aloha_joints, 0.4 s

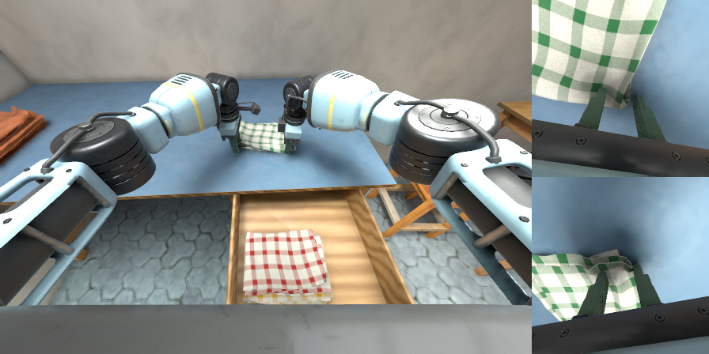R joints 120 4 -107 41 -78 71 130, 692 -77 818, 11 7 -99, -99 6 -11, 36. L joints 114 4 -88 33 86 -81 -64, 699 105 819, 6 -6 -100, -100 6 -7, 39. Torso joints 357. Base. Head 0 52. Camera 207 0 1252, 62 0 -78, 0 -100 0
[1.994, 0.062, -1.537, 0.577, 1.508, -1.409, -1.116, 0.35, 2.100, 0.070, -1.868, 0.720, -1.357, 1.239, 2.261, 0.32, 0.357, 0.000, 0.000, 0.000, -0.001, 0.902]

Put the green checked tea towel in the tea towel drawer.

[1.995, 0.062, -1.537, 0.578, 1.508, -1.409, -1.116, 0.35, 2.195, 0.188, -1.993, 1.076, -1.519, 1.004, 2.545, 0.36, 0.357, 0.000, 0.000, 0.000, -0.003, 0.900]
